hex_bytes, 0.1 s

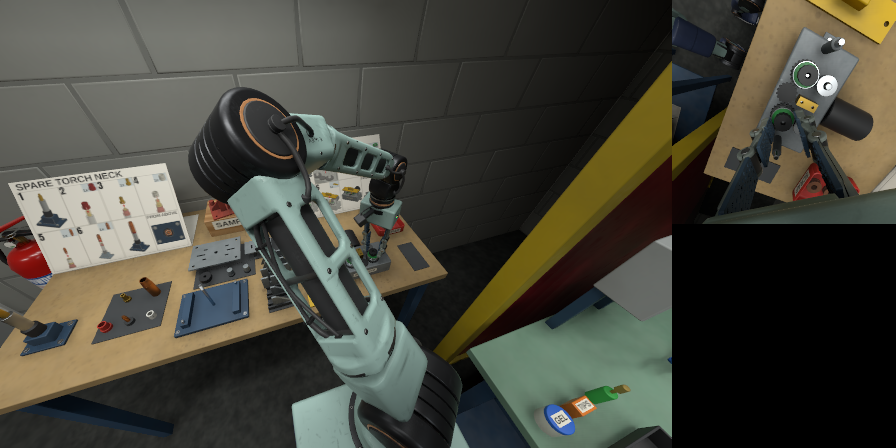R 118 528 468, 0 100 1, -86 0 51, 34. Base. Camera 1478, 0 67 74, 100 0 0

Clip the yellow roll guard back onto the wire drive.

83C83E7637FE80277DC13800800800
